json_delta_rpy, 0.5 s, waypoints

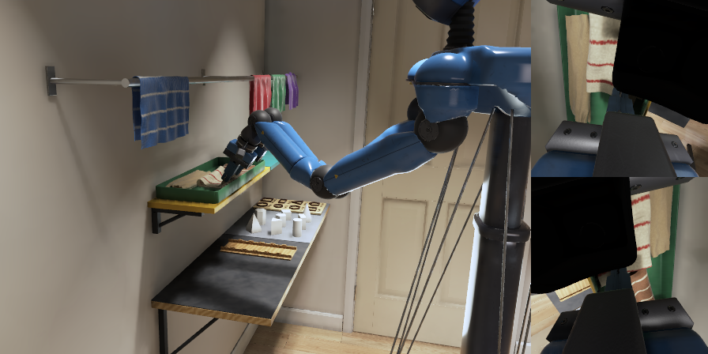R 701 -233 1120, 53 6 -84, 85 -2 53, 3. L 703 -127 1120, 52 -8 -85, -85 1 -52, 3. Base. Camera 201 1339 1468, 24 -95 -22, -97 -25 2

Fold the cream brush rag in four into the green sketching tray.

{"right": {"position": {"x": -2.6, "y": 0.6, "z": -4.5}, "rotation": {"roll": 0.0, "pitch": 2.1, "yaw": 0.0}, "grip": 0.15}, "left": {"position": {"x": -3.0, "y": -0.1, "z": -4.9}, "rotation": {"roll": -0.4, "pitch": 1.8, "yaw": 0.0}, "grip": 0.15}, "base": {"forward": -0.2, "left": 0.0, "turn_left": 0.0}}
